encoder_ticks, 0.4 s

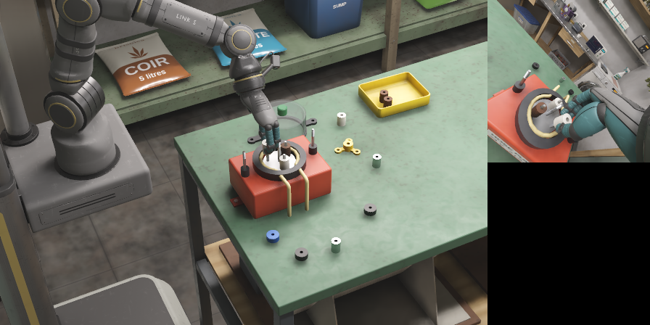R joints 46 7 18 109 -44 55 87, 383 -277 122, 0 0 -100, -4 -100 0, 13, tips 13 25 105, 20 51 105, 5 51 106. Torso joints 498. Base. Camera -146 -1448 1173, 29 70 -65, 91 -41 -5
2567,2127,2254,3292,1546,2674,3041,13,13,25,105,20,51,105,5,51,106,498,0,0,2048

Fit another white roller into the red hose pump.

2564,2139,2250,3303,1530,2659,3062,0,13,33,103,20,49,105,5,47,104,498,0,0,2048
